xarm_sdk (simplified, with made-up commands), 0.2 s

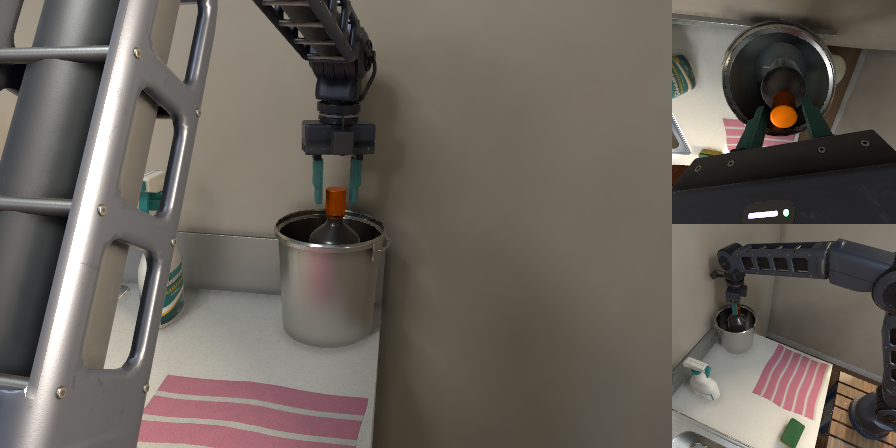R 897 -163 243, 0 0 -100, 31 -95 0, 48. Camera 32 -256 497, 94 10 -33, 12 -99 3
arm.set_servo_cartesian([896.6, -163.2, 243.2, 179.9, 0.0, 17.9])
arm.set_gripper_position(370)

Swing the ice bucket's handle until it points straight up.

arm.set_servo_cartesian([901.0, -177.5, 284.5, 186.2, -3.1, 16.8])
